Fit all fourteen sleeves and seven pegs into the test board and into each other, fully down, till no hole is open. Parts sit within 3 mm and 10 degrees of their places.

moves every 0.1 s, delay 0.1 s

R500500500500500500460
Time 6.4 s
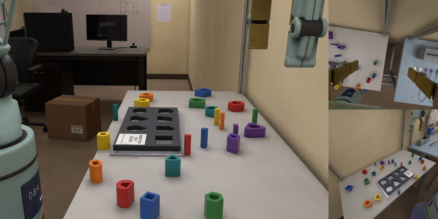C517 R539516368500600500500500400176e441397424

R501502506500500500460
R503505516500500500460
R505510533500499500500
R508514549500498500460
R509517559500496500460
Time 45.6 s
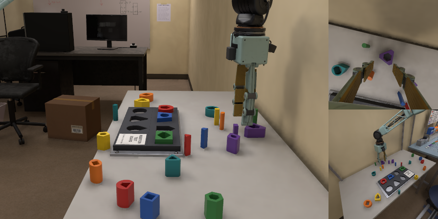C517 R561578493500600500508500400076e477445425

R503500497
B500500501
hold
hold
hold
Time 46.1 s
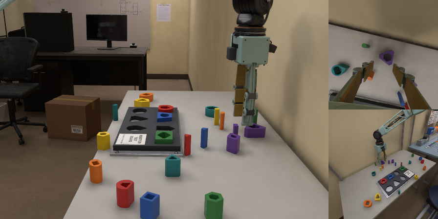C517 R561578493500600500508500400077e477445425

R505495499
R512492498
R519494496500501500500
R522501495
R516506496500501500500
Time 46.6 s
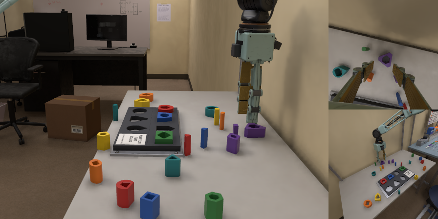C517 R565575492500600500508500400076e479447425

R507507499
R501505501
hold
hold
hold
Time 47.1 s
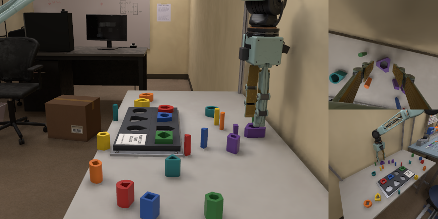C517 R570578491500600500507500400077e482451425

R500505500
R500510500
R500514500
R500512500
R500509500
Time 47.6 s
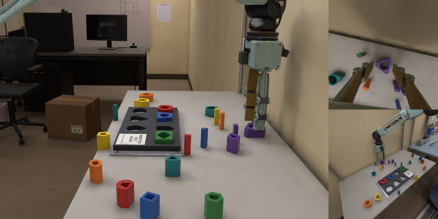C517 R569581491500600500507500400076e483452425

R500506500500500500471
hold
hold
hold
hold
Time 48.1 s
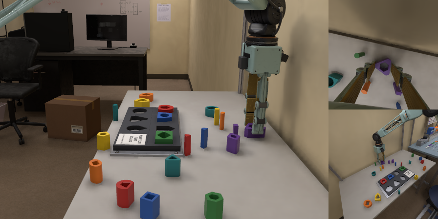C517 R569584491500600500507500400058e483453426

hold
R500498500
R500490501
R498479501
R490464502500499500500
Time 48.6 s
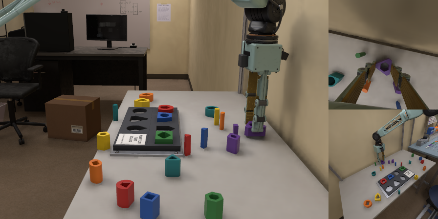C517 R569581492500600500507500400057e483452426

R478456504500497500500
R460464509500495500500
R446481512499492500500
R438496514498491501500
R436501514499491502500
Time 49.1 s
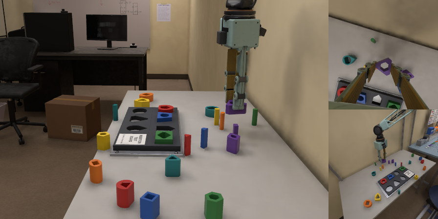C517 R550566496502600501516501401057e469436424

R436504514499490502500
R436504514499490502500
R436505514500491502500
R436505514500491502500
R437504514500491502500
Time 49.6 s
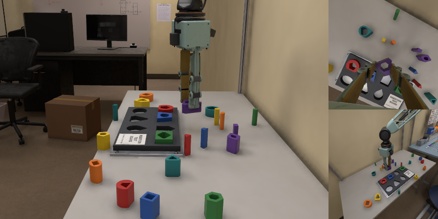C517 R516568504502600500533500406057e449424427

R440504513499491502500
R446505512499492503500
R452505511500493503500
R459505509500495502500
R466506508500497502500
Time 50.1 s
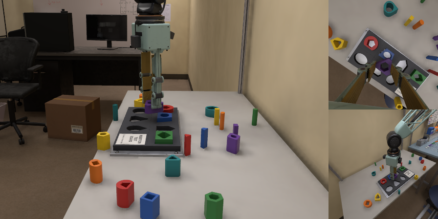C517 R487571510501600500547499412057e433417430

R474509506
R483511504
R491511502
R497509501
R500505500
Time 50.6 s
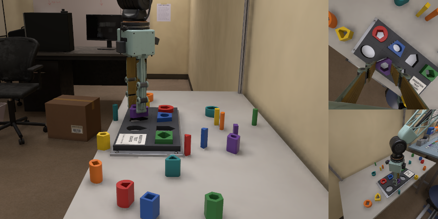C517 R476576513500600500549500413057e428417433

hold
hold
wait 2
R499501501
R499502501
R500504501
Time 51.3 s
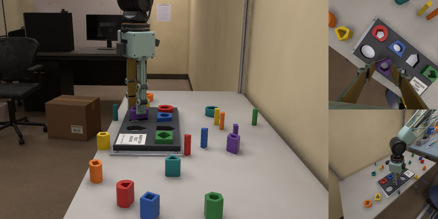C517 R476576513500600500548500413057e429418434

R500505500
R500506500
R500505500
R500505500
R500505500
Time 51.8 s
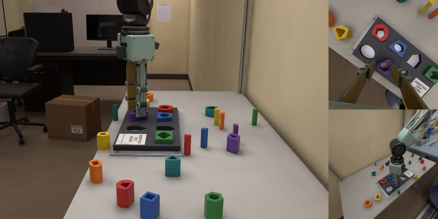C517 R476579513500600500549500413057e430419435

R500505500
R500505500
R500505500500499499500
R500504500
R500502500500500500500
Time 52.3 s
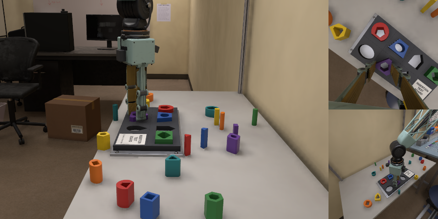C517 R476582513500600500549500413057e430420436

hold
hold
R500500500500500500515
R500500500500500500508
R500499500
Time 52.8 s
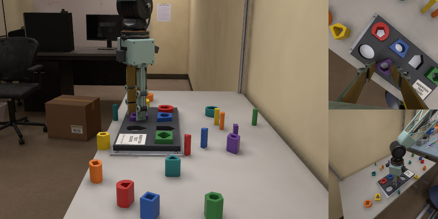C517 R476582513500600500549500413057e430421437

hold
R500499500
R500497500
R500489500
R500480503500502500500
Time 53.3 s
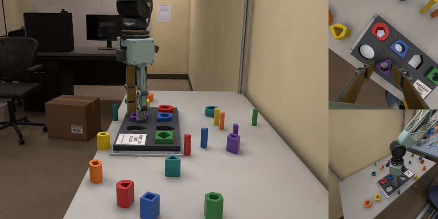C517 R476581513500600500549500413066e430420436

R501472517500510500500
R501470535500519500500
R501482548500529500500
R501497555500535500500
R501507558500537501500
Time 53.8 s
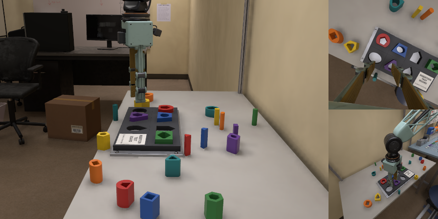C517 R476568526500600500524500403066e428421439

R501507558501538500500
R501508555501536499500
R501509551502533499500
R502511544502525499500
R501512536503517500500
